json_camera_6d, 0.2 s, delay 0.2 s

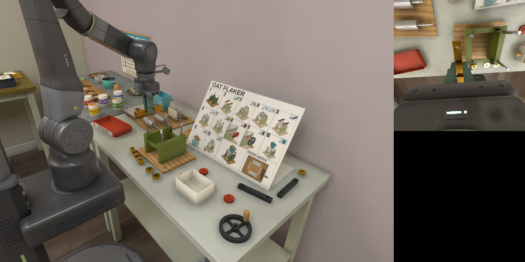R -191 -85 980, -2 88 48, 67 37 -65, 16. Base. Camera 1431, 2 -88 -47
{"arm": {"position": [-0.191, -0.085, 0.980], "rotation": [0.745, -0.302, 0.594, 0.666, 0.368, -0.649], "gripper": 0.016}, "base": [0.000, 0.000, 0.000]}

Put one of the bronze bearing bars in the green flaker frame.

{"arm": {"position": [-0.156, -0.080, 0.967], "rotation": [0.760, -0.295, 0.579, 0.649, 0.376, -0.661], "gripper": 0.000}, "base": [0.000, 0.000, 0.000]}
